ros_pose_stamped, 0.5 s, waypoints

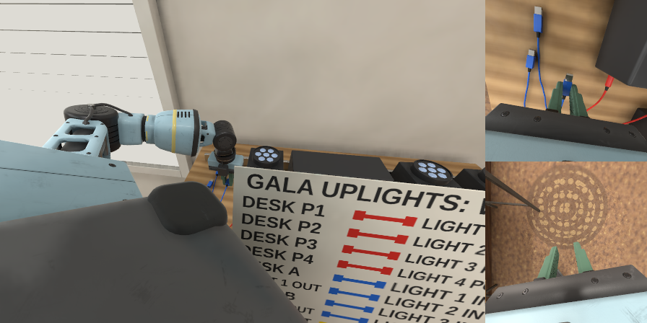R 327 -614 197, 29 -15 -95, -47 -88 0, 30. L 411 492 66, 5 4 -100, 63 -77 0, 14. Base. Head 52 40. Camera 148 67 579, 47 60 -64, 79 -62 0
right_pose: {position: {x: 0.3273, y: -0.6140, z: 0.1969}, orientation: {x: 0.956, y: -0.242, z: 0.161, w: 0.038}}
right_gripper: {position: 0.0299}
left_pose: {position: {x: 0.4113, y: 0.4918, z: 0.0656}, orientation: {x: -0.941, y: -0.336, z: -0.030, w: 0.010}}
left_gripper: {position: 0.0139}
base: {forward: 0.0000, left: 0.0000, turn_left: 0.000}
head: {pan: 0.908, tilt: 0.698}

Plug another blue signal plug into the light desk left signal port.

right_pose: {position: {x: 0.3278, y: -0.6139, z: 0.1966}, orientation: {x: 0.956, y: -0.241, z: 0.161, w: 0.038}}
left_pose: {position: {x: 0.5331, y: 0.3513, z: 0.0832}, orientation: {x: -0.928, y: -0.372, z: -0.027, w: 0.008}}
left_gripper: {position: 0.0000}
base: {forward: 0.0002, left: 0.0001, turn_left: 0.000}
